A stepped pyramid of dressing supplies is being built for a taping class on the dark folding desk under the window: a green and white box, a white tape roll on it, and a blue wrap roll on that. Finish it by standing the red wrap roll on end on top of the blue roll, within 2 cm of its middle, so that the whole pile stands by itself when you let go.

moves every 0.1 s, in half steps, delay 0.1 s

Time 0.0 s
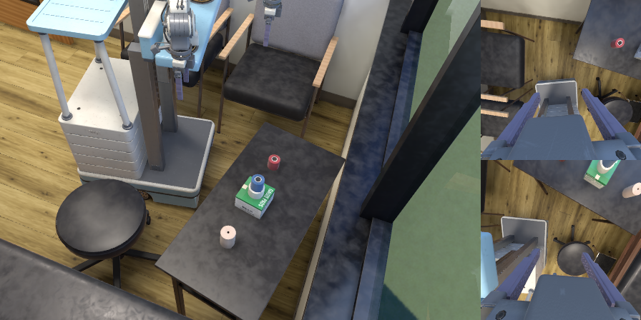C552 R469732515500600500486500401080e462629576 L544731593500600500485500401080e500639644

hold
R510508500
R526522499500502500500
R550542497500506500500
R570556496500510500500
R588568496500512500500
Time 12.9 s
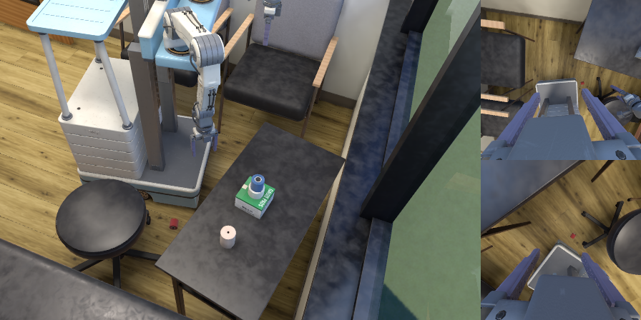C552 R484824519500600500407500463080e488687507 L544731596500600500486500401080e499637646

R412562506504518500500 L487500560
R404570510504522502500 L487500564
R404576514504526502500 L487498562
R406580518504528502500 L489500556
R410584522506528502500 L489500546
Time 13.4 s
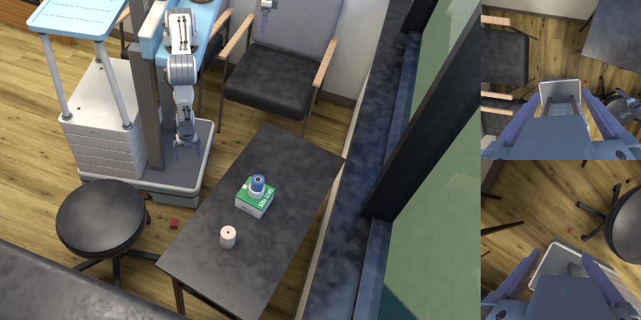C552 R465838521500600504402501478080e466703500 L542731608500600500486500401080e495634654

R415588526506528502500 L491500536
R419592528506528502500 L495500522
R423592532504526502500 L498500512
R431588532504522502500
R441580531502518502500
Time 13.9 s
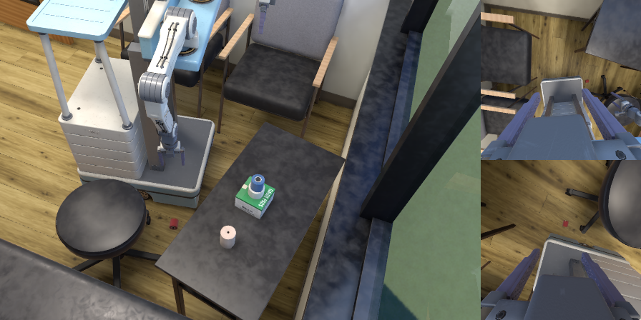C552 R448857526501600508400501497080e444723502 L540731613500600500486500401080e493633657

R455566525502512502500
R466550521502508502500
R480530512
R490516506500502500500
hold
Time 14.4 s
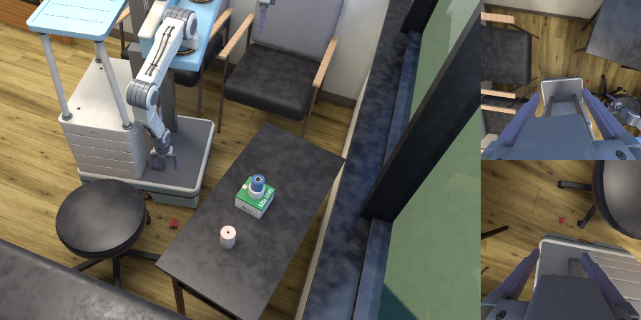C552 R442867530500600509400500503080e435732506 L540731613500600500486500401080e493633657

hold
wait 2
R500502500 L500502500
R500508500e502508500 L500508500e500510500
R500516500e502516500 L500518500e500518500
R500526500e502526498 L500526500e500528500
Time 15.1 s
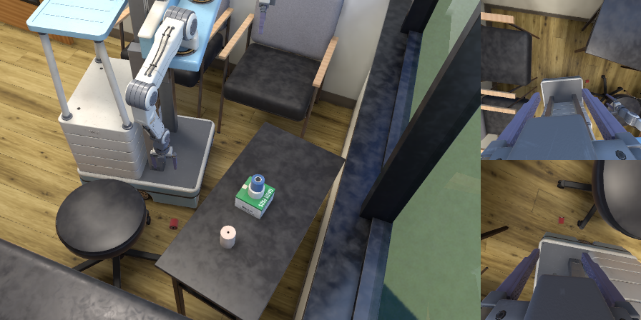C552 R441868530501600509400500503080e435734507 L540732613500600500486500401080e493634657

R500532500e502534500 L500534500e500536500
R500542500e500542500 L500540500e500544500
R500550500e500550500 L500550500e500550500
R500556500e502556500 L500556500e502554500
R500564500e502564502 L500564500e504556498
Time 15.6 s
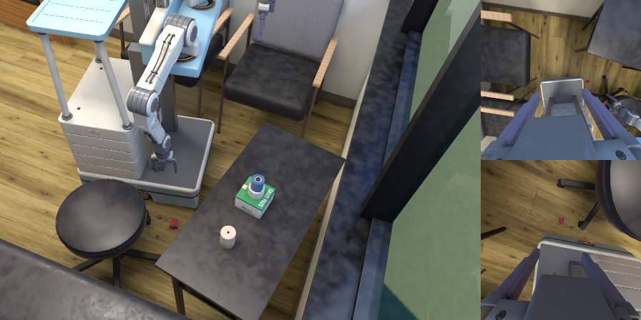C552 R441877530501600509400500503080e435743507 L540741613500600500486500401080e493643657

R500566500e502564502 L500566500e504556496
R500560500e502560502 L500560500e502554498
R500554500e500554500 L500554500e500552500
R500550500e500552500 L500550500e500552500
R500552500e500552500 L500552500e500552500
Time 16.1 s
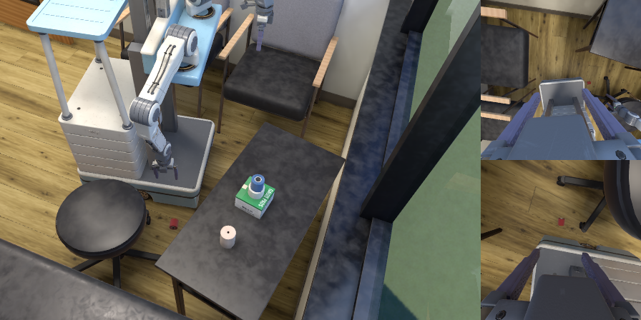C552 R441890530501600509400500503080e435755507 L540754613500600500486500401080e493654656

R500550500e500550500 L500550500e498552502
R500552500e500552500 L500552500e500554500
R500554500e500554500 L500554500e500554500
R500554500e500554500 L500554500e500554500
R500556500e500556500 L500556500e500554500
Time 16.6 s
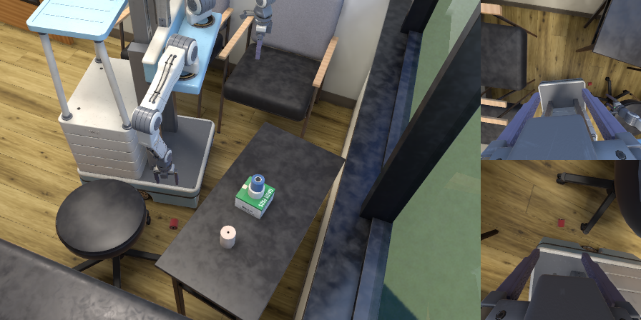C552 R441901530501600509400500503080e435767507 L541765613500600500486500401080e493665656

R500554500e500554500 L500554502e500554500
R500552500e500552500 L500552502e500554500
R500550500e500552500 L500550500e498552502
R500550500e500550500 L500550500e498552500
R500552500e500552500 L500552500e500552500
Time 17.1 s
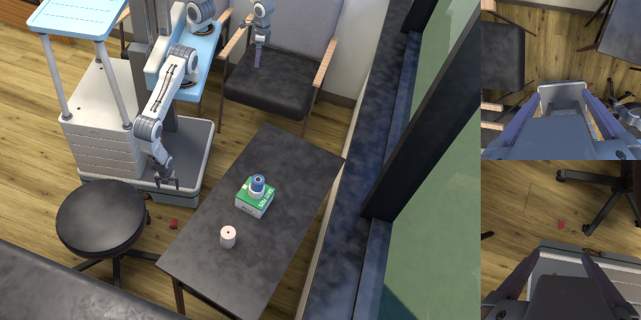C552 R442912530501600509400500503080e435778507 L541776613500600500486500401080e493676656

R500552500e500552500 L500552500e500552500
R500552500e500552500 L500552500e500552500
R500550500e500552500 L500552500e500552500
R500550500e500552500 L500550500e500552500
R500554500e500554500 L500554500e500552500
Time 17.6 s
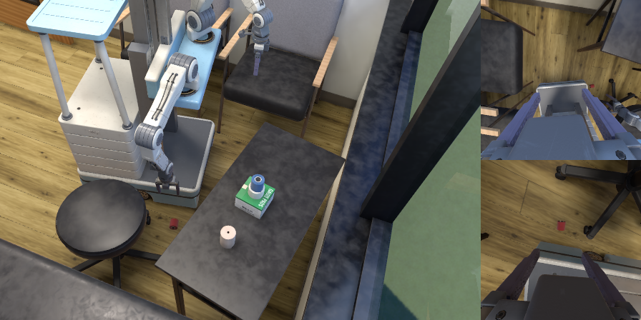C552 R442923530501600509400500503080e435788507 L541787613500600500486500401080e493687656

R500554500e500554500 L500554500e500554500
R500554500e500554500 L500552500e498554500
R500554500e500554500 L500554500e500554500
R500552500e500552500 L500552500e498554500
R500554500e500554500 L500554500e500554500
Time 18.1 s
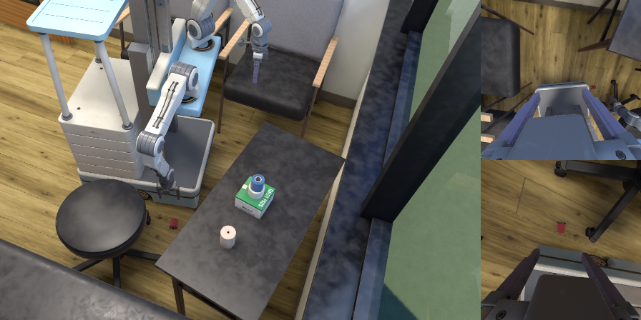C552 R442934530501600509400500503080e435800507 L541798613500600500486500401080e493698656

R500554500e500554500 L498554500e500554500
R500554500e500554500 L500554500e500554500
R500552500e500554500 L500552500e500554500
R500554500e500554500 L500554500e500554500
R500552500e500552500 L500552500e500554500
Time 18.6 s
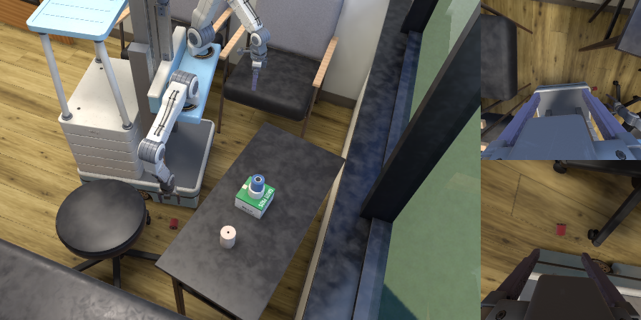C552 R442945530501600509400500503080e435811507 L540809613500600500486500401080e493710656

R500552500e500554500 L500552500e500554500
R500554500e500554500 L500554500e500554500
R500554500e500554500 L500554500e500554500
R500554500e500554500 L500554500e500554500
R500554500e500554500 L500554500e500554500
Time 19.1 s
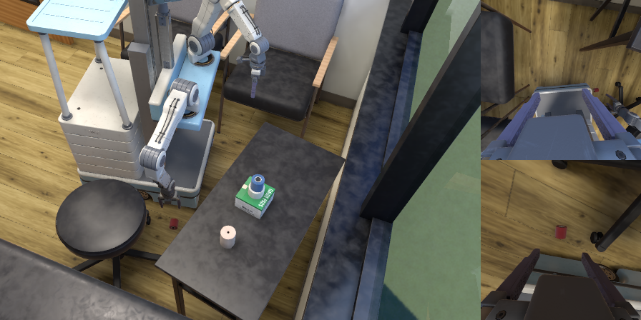C552 R442957530501600509400500503080e435822507 L540821613500600500486500401080e493721656

R500550500e500552500 L500550500e498554502
R500544500e500546498 L500544500e496554504
R500536500e500538496 L500536500e494548504
R500528500e500530498 L500528500e496536504
R500520500 L500520500e498522502
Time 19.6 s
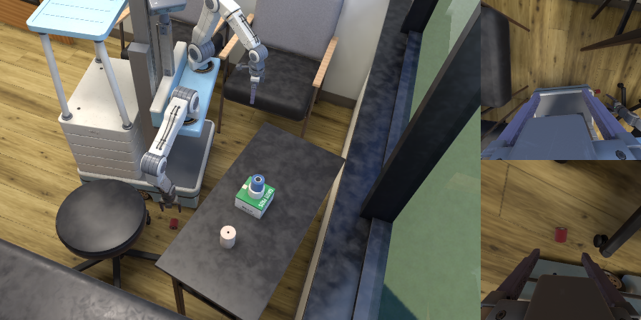C552 R442965530501600509400500503080e435831507 L540830613500600500486500401080e493731657

R500512500
hold
hold
hold
R500502500
R500508500e500508500 L500508500e500508500
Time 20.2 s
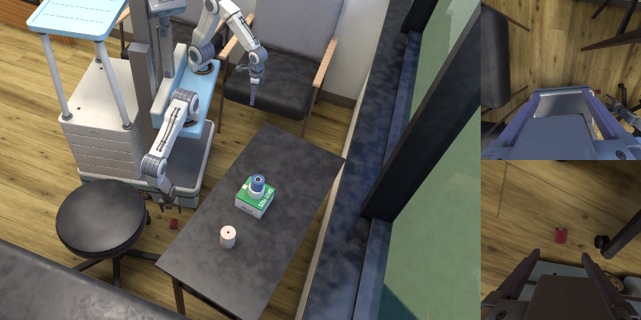C552 R442967530501600509400500503080e435833507 L540831613500600500486500401080e493732657

R500522500e500522500 L500522500e500522500
R500540500e500540500 L500540500e500538500
R500556500e500556502 L500556502e502550498
R500564500e502564502 L500566500e504556496
R500564500e502564502 L500566500e504556498
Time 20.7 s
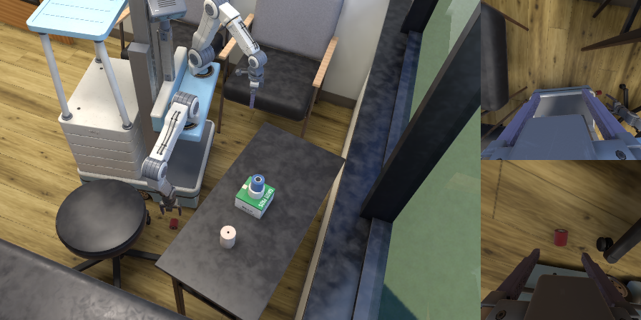C552 R442975530501600509400500503080e435841507 L541839613500600500486500401080e493740657

R500560500e500560502 L500560500e502556498
R500554500e500554500 L500554500e500554500
R500552500e500552500 L500552500e498554502
R500546500e500548498 L500546500e496554502
R500536500e500538496 L500536500e494548504
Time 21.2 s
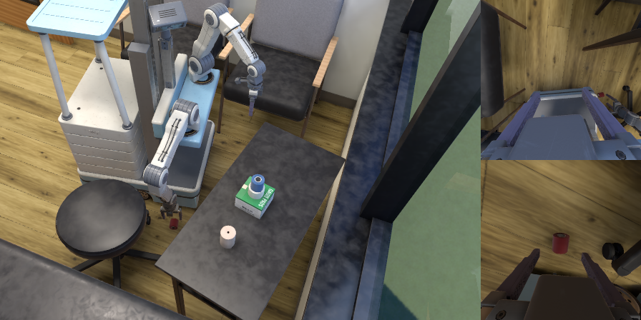C552 R442987530501600509400500503080e435852507 L540851613500600500486500401080e493751657

hold
R500508500
hold
hold
R500524506498500500500
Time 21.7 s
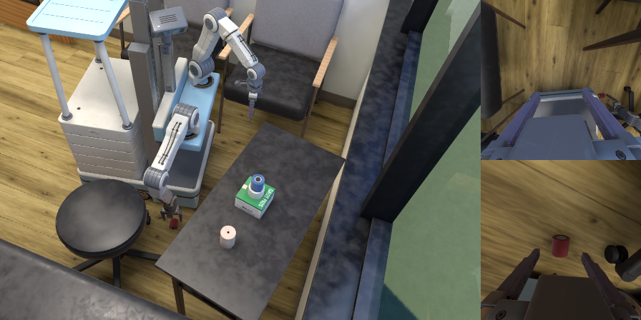C552 R442989530501600509400500503080e435855507 L541853613500600500486500401080e493755657

R500548510
R500574514496500500500
R500588514494500500500
R500586514
R500576510
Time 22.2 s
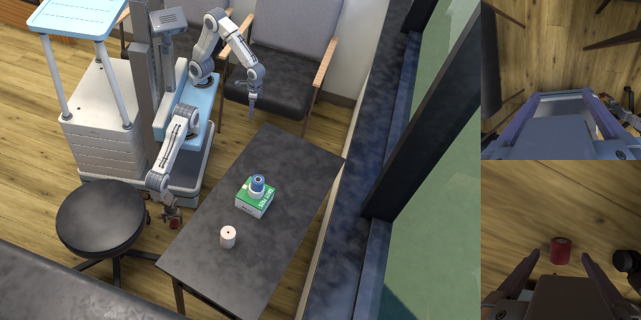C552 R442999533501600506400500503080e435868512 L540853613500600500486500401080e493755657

R500556506
R500540504
hold
R500510502
hold
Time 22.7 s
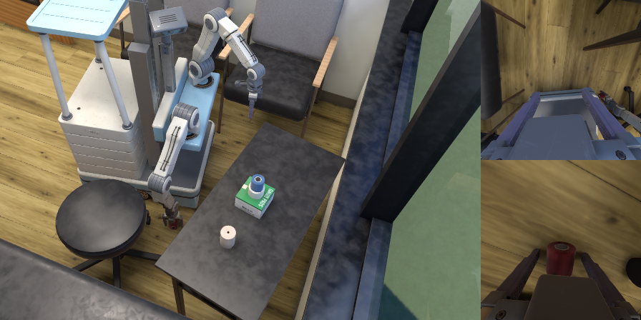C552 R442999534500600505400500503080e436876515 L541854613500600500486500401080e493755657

hold
hold
R500500500500500500462
hold
hold
hold
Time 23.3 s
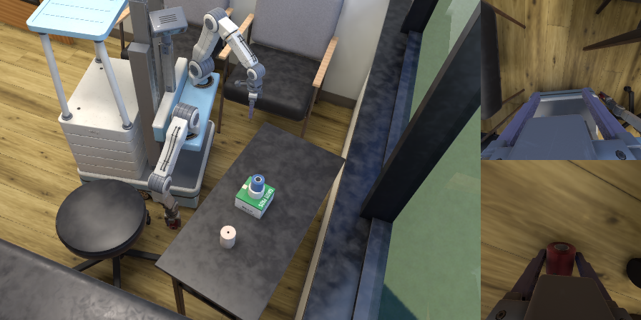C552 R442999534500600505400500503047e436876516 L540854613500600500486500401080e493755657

R500496498
R502482492500498500493
R504464484500496500504
R505442472500494500500
R507422464498494500500
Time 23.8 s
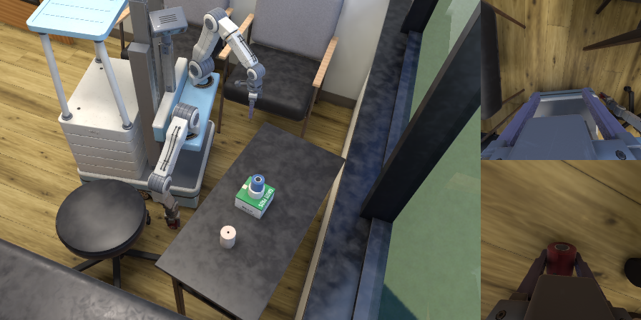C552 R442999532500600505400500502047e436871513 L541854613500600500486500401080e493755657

R509400454498494500500
R511386446496492500500
R511376442494494500500
R511374440492494502500
R511372440492496502500
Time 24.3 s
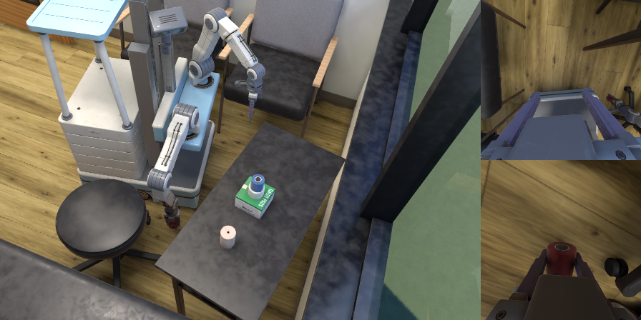C552 R444986522500600502400500497047e440848503 L541854613500600500486500401080e493755657

R511372440490496502500
R513372442488496502500
R513372442486498502500
R515372442484498502500
R515372440482500500500
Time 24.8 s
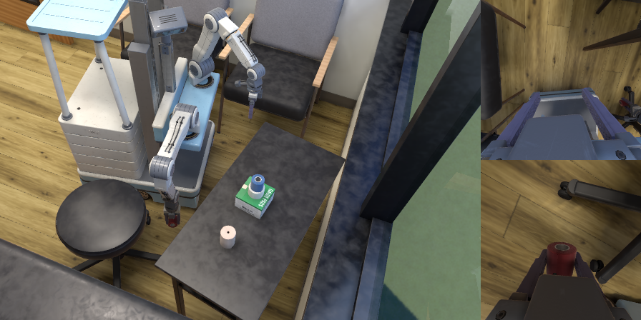C552 R446959509498600494400497495047e446820502 L541854613500600500486500401080e493755657

R513372440480500500500
R513372440480500500500
R513370440478500503500
R513370440476500503500
R511370438476502501500
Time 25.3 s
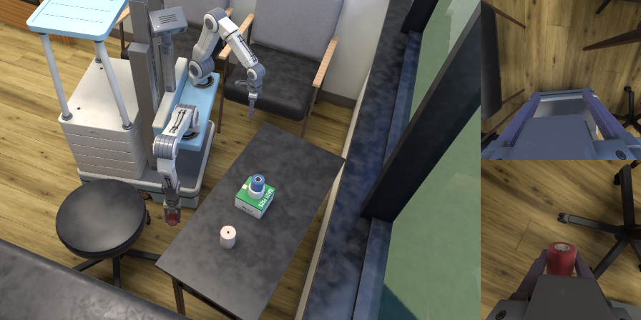C552 R449932497496598480400495495047e452794510 L541854613500600500486500401080e493755657

R509370438474502501500
R507368438472502501500
R507368442472502501500
R507366442472504501500
R505366444470504501500
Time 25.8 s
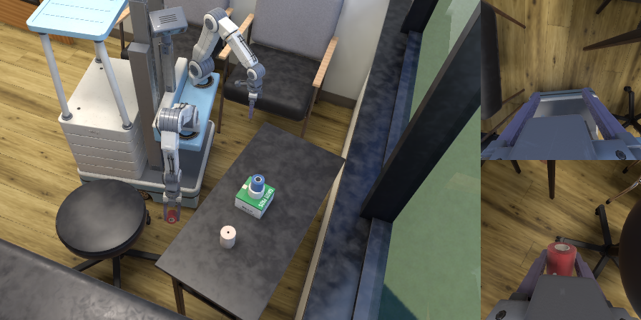C552 R451905484495592461400494498047e456773527 L541854613500600500486500401080e493755657

R505364446468504499500
R505362450468502499500
R507360452468502499500
R509358456468502499500
R513358460466500499500
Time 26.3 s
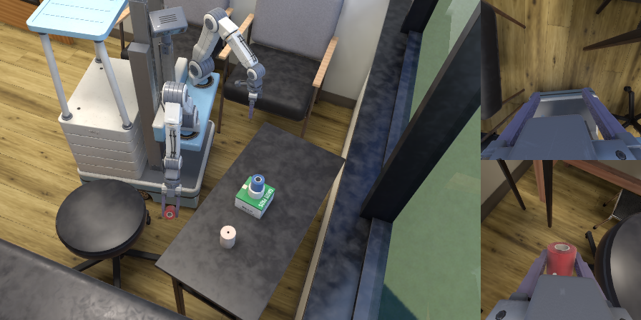C552 R452876473495581442400494501047e458759547 L541854613500600500486500401080e493755657

R517356464464500499500
R521358467462498499500
R525356471462496499500
R533358477462494499500
R542358481462492497500
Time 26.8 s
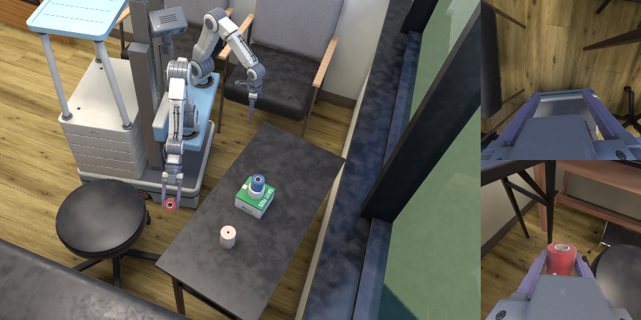C552 R456847466496564423400495502047e461753568 L541854613500600500486500401080e493755657

R548368485462492497500
R552380487466490497500
R550402491470490497500
R544422493476490497500
R530452497
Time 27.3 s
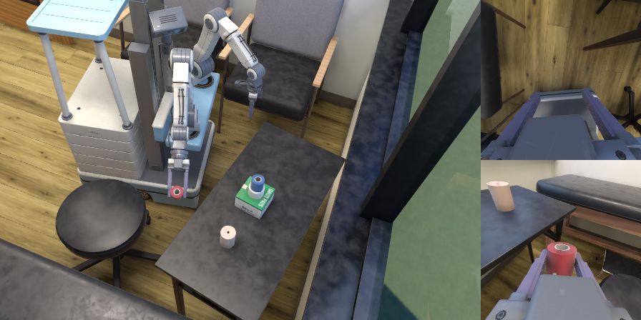C552 R465822463502543410400497496047e461751581 L541854613500600500486500401080e493755657

hold
R506492500498498500500
hold
hold
hold
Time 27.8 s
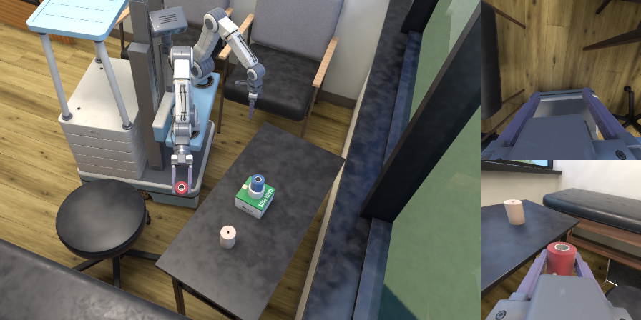C552 R468817463505539408400498494047e461751582 L541854613500600500486500401080e493755657

R512482498494496498500
R528460495488492496500
R550438493482488496500
R570426494478484497500
R590418494474480495500
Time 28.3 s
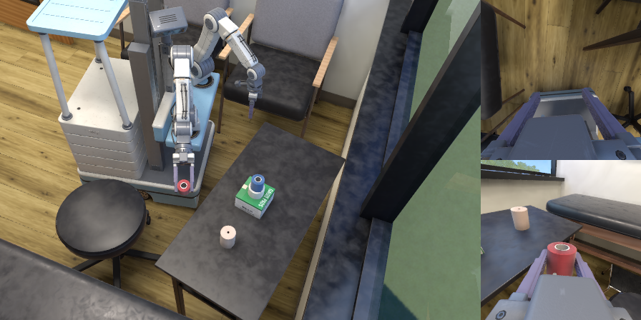C552 R473811462509533406401499490047e461752585 L541854613500600500486500401080e493755657

R606414494474476493500
R616416493476474493500
R622418493478472495500
R626426493482472494500
R630430491484472494500
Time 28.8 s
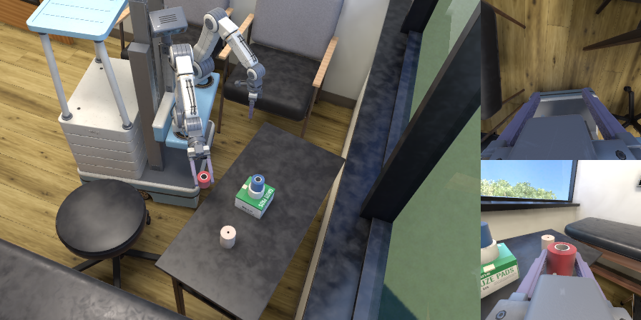C552 R495793460526515405404499473047e461752584 L540854613500600500486500401080e493755657

R632436493488472494500
R632440493490474494500
R630448495492474496500
R624454495494476496500
R610464497496478498500
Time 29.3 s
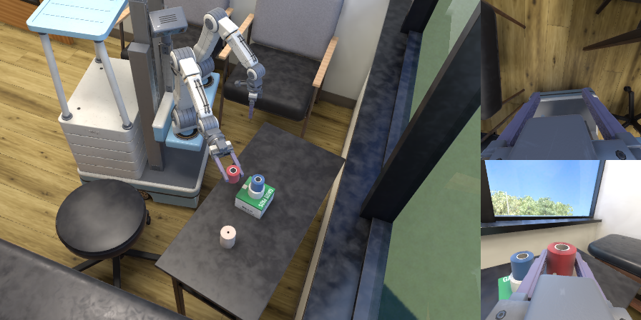C552 R523781459544507411410500456047e464752577 L541854613500600500486500401080e493755657

R596476500498482498500
R574490504498486500500
R554500505500490500500
R530504505500494500500
hold
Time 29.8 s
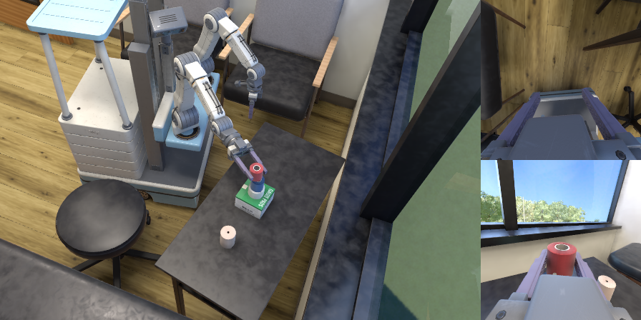C552 R540777459554505416416500446047e468752572 L541854613500600500486500401080e493755657

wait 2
R500500500
hold
R502504500
R502514498
R504522498
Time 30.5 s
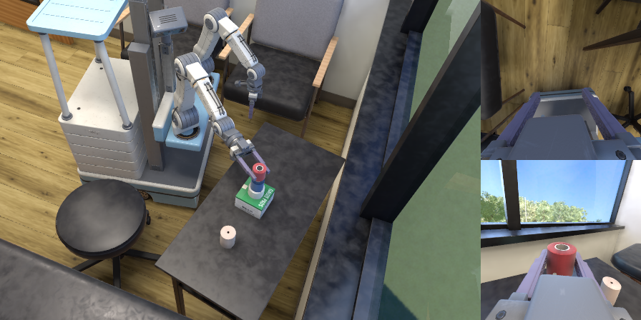C552 R541778459554505416416500446047e468752571 L541854613500600500486500401080e493755657

R502524498
R502520500
R500514500
R500510500
R500506500
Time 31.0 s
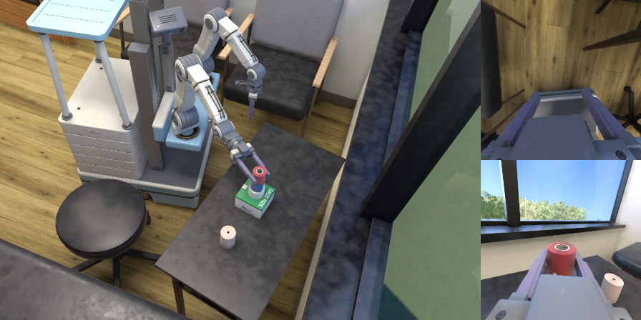C552 R541782459554505416416500446047e469753570 L541854613500600500486500401080e493755657

hold
hold
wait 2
R500502500500500500533
hold
hold
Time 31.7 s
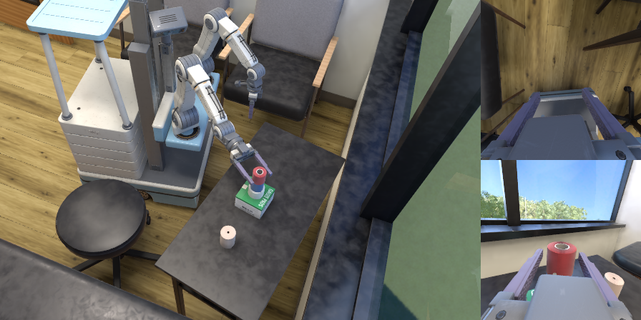C552 R541783459554505416416500446080e469753570 L540854613500600500486500401080e493755657

hold
R494498510
R485496524
R471490545
R457482565
R454470569
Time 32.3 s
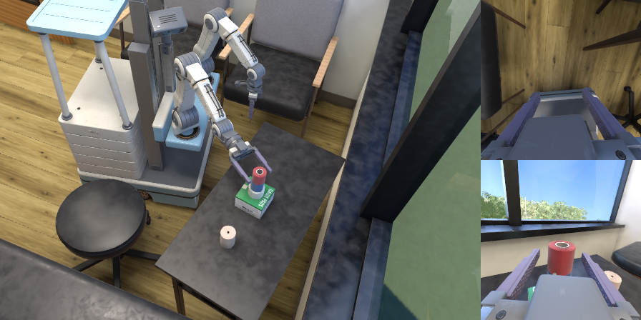C552 R538782463554505416416500446080e465752576 L541854613500600500486500401080e493755657

R459460561
R473464543
R485476524
R494490510
hold
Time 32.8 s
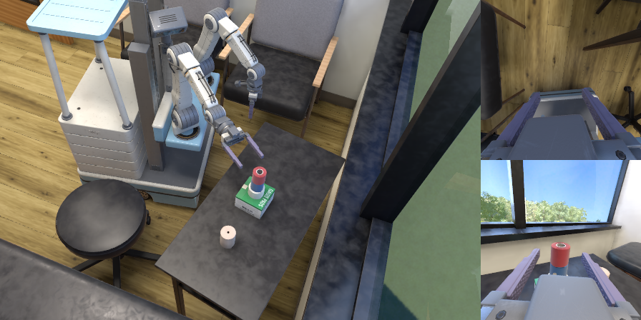C552 R532776473554505416416500446080e459752586 L541854613500600500486500401080e493755657

hold
hold
hold
hold
hold
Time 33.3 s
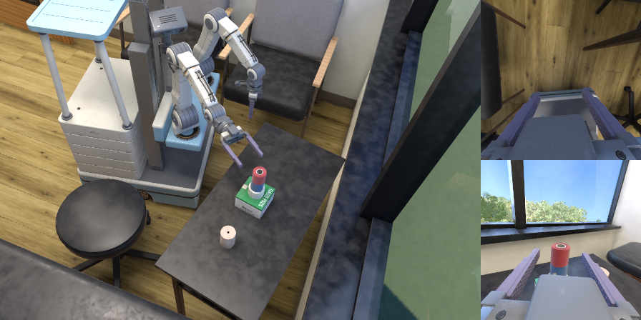C552 R532776474554505416416500446080e459752586 L540854613500600500486500401080e493755657

hold
hold
hold
hold
hold
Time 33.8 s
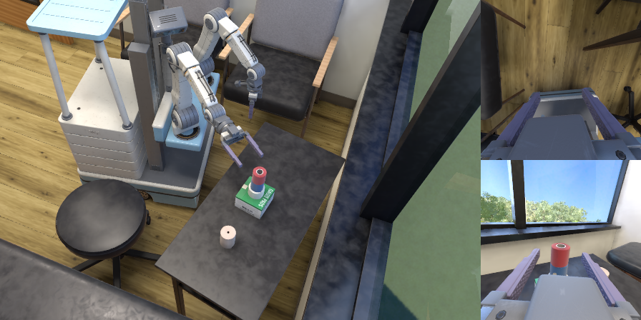C552 R532776473554505416416500446080e459752586 L540854613500600500486500401080e493755657

done
